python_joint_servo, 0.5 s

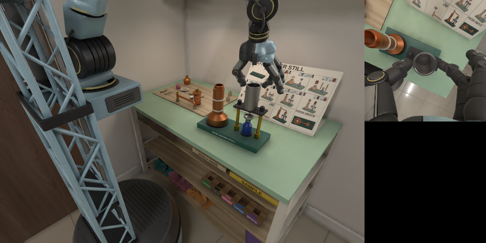R joints 78 24 30 118 12 33 9, 486 -420 1025, 33 9 -94, 34 -94 3, 56, tips 0 -41 176, 30 95 176, 0 38 178, -30 95 177. Torso joints 520. Base. Camera -203 -708 1285, 60 61 -52, 69 -73 -5
arm.servo_j([1.355, 0.423, 0.516, 2.055, 0.207, 0.582, 0.162])
arm.gripper.move(0.056)
arm.move_thumb(0.000, -0.041, 0.176)
arm.move_index(0.030, 0.095, 0.176)
arm.move_middle(0.000, 0.038, 0.178)
arm.move_ring(-0.030, 0.095, 0.177)
torso.move(0.520)
base.move(0.000, 0.000, 0.000)

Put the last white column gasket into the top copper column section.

arm.servo_j([1.361, 0.380, 0.520, 2.038, 0.220, 0.639, 0.166])
arm.gripper.move(0.070)
arm.move_thumb(0.000, -0.048, 0.176)
arm.move_index(0.030, 0.124, 0.158)
arm.move_middle(0.000, 0.045, 0.178)
arm.move_ring(-0.030, 0.123, 0.158)
